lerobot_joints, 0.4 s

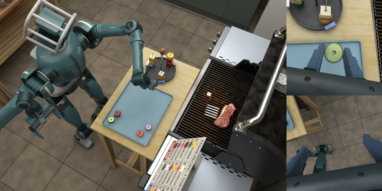R joints 156 82 -105 121 -66 114 -137, 303 -361 284, 29 -1 -96, 0 -100 1, 110. L joints 116 17 -116 80 -87 104 135, 534 194 145, 9 57 -82, 99 -15 1, 37. Torso joints 412. Base. Camera 943 -515 1453, -27 40 -87, 83 56 0
{"right_j1.pos": 155.7, "right_j2.pos": 81.8, "right_j3.pos": -105.3, "right_j4.pos": 121.1, "right_j5.pos": -66.3, "right_j6.pos": 114.4, "right_j7.pos": -136.8, "right_grip.pos": 100, "left_j1.pos": 115.7, "left_j2.pos": 17.4, "left_j3.pos": -115.8, "left_j4.pos": 79.6, "left_j5.pos": -87.2, "left_j6.pos": 103.5, "left_j7.pos": 134.7, "left_grip.pos": 34, "t1.pos": 412.0, "forward.pos": 0.0, "left.pos": 0.0, "turn_left.pos": 0.0}

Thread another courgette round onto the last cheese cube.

{"right_j1.pos": 155.7, "right_j2.pos": 81.7, "right_j3.pos": -105.3, "right_j4.pos": 121.1, "right_j5.pos": -66.3, "right_j6.pos": 114.4, "right_j7.pos": -136.8, "right_grip.pos": 100, "left_j1.pos": 123.1, "left_j2.pos": 26.2, "left_j3.pos": -121.3, "left_j4.pos": 82.6, "left_j5.pos": -83.4, "left_j6.pos": 105.0, "left_j7.pos": 133.4, "left_grip.pos": 29, "t1.pos": 412.4, "forward.pos": 0.0, "left.pos": 0.0, "turn_left.pos": 0.0}
